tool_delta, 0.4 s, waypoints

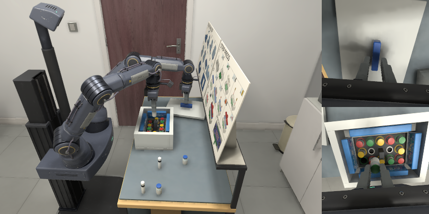R -47 608 980, 0 100 -1, -6 -1 -100, 19. L 149 692 1203, 0 100 0, -27 0 -96, 23. Base. Camera 774, -1 52 85, 100 2 0

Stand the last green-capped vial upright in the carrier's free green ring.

R474454548501500500481 L500500500 B500500500
